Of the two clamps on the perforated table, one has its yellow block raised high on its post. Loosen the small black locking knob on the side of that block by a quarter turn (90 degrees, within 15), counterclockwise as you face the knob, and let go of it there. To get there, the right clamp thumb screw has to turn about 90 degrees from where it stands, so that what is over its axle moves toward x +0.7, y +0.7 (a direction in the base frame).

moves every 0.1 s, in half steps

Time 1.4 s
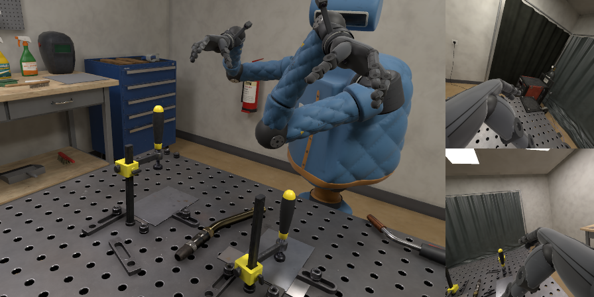C521 R494526522506559419410468470096t517487622i529606624m506607625r482607621e519551633 L556519397450555433420500560096t517513622i529394623m506393625r482393621e540566462

R503498499 L503498499
R504490501 L504492501e499492516
R504476501e504480498 L504476501e496470538
R506460502e507466497 L506460502e498452549
R504454501e508460498 L506454502e503446550
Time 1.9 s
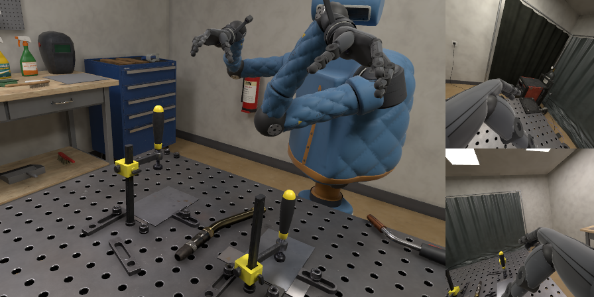C521 R495520522506559419410468470096t517487622i529606624m506607625r482607621e520546632 L557513397450555433420500560096t517513622i529394623m506393625r482393621e539559468

R502458501e508460498 L502460501e507452548
R500474500e507474500 L498474499e506466542
R498490499 L498490499e501482532
Le499494516
hold
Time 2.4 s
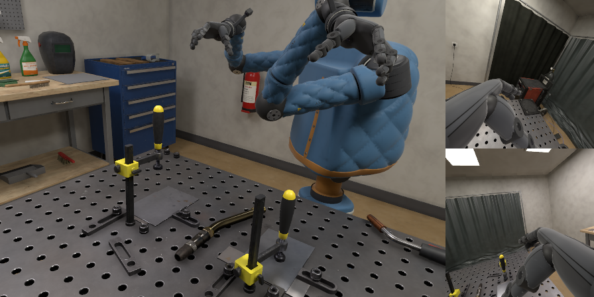C521 R494515522506559419410469470096t517487622i529606623m506607625r482607621e521541632 L556509397450555433420500560096t517513622i529394623m506393625r482393621e540550478

hold
hold
L489504495493510510500r500502500e508526491
R503498499 L471512490486520517500t500494502i500503501m500502500r500504500e520554480
L456520487481524521500t500498501i500502501r500502500e533578472
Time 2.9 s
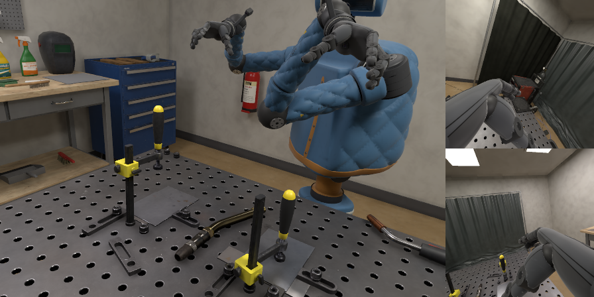C521 R494515522506559419410468470096t517487622i529606623m506607625r482607621e521540632 L551511396439546435427498568096t517510623i529395624m506394625r482396621e541555475

L443524484478526522500t500495501i500503501r500504500e548596467
L431530481478526522500t500482504i499511503m500508501e568608459
L419532477476526522500t500496501i500504501m500505500r500504500e589612449
L408536475474526521500m500504500e608610435
L402540474472524520500t500500499i500499500r500504500e620592421
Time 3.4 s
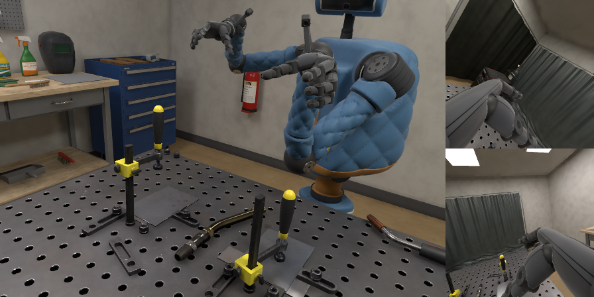C521 R494515522506559419410468470096t517487622i529606623m506607625r482607621e521541632 L528519390418518445445503583085t517503624i528404627m506400625r483400621e562584462

L402540471472522517500t500503499i501495498m500502500r500502500e622566411
L402540471472522517500t500499499i500498498m500504500r500504500e605538421
L402540471470522516500m500504500e569520454
L401540472468520512500t500497500i500502500m500505500r500504500e532508481
L401540472466518511500t500499500i500503500m500500499e504500491
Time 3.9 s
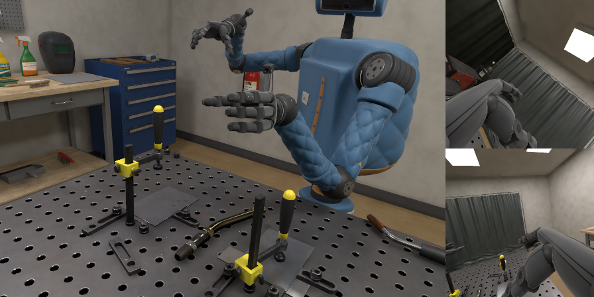C521 R494515522506559419410468470096t517487622i529606623m506607625r482607621e521540632 L499530383408492461460521589081t517501624i528403625m506405625r483405621e584594446

L402540474467516509500t500491501i500505501m500502500r500504500
L418534479472514506500t500499500i500501500m500502500r500502500
L434528487476512503500t500498499i500503499m500504500r500502500e470484502
L442526490479510503500t500490500i500506500m500504500r500503500e478478483
R503498502 L442530493480510501500t500500499i500500499e486472460
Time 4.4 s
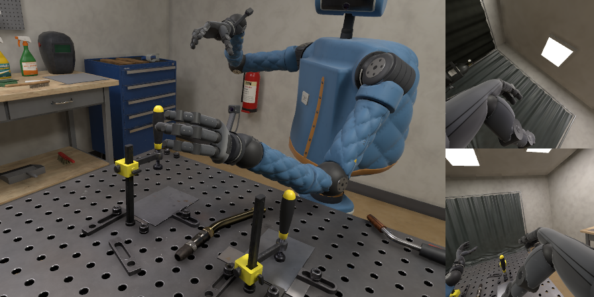C521 R494515522506559419410468470096t517487622i529606623m506607625r482607621e521540632 L478540379405480475469541586067t517493624i528410625m506409624r484410621e579591445

L442534497478510500500t500499500i500501500m500501500e494464436
L442536500478510500500t500504500i500501500m500501500e493456428
L448544509475510498500t500499500i500501500r500502500e485450440
L451560530470512494500t500494500i500503500m500502500e476452460
L460568553467514492500t500499500i500501500e476466479
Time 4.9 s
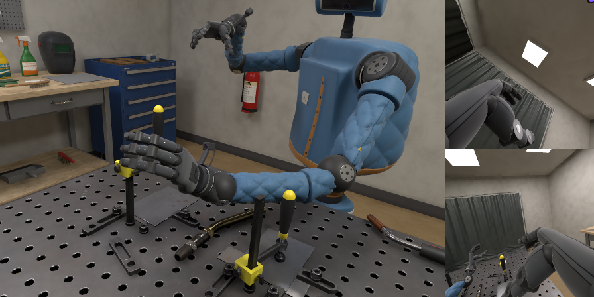C521 R494515522506559419410468470096t517487622i529606623m506607625r482607621e521540632 L464552382403478488477560577067t517494624i527410625m506410624r484412621e576579429

L477570571464516488500t500497500i500502500r500502500
L490566580465516484500t500487499i499508500m500505500r500504500
R503496502 L501558582464516481500t500497500i500504500
L506548578464518478500t500499500i500505500m500505500r500504500
L506540571464518474500t500498500i500503500m500501500
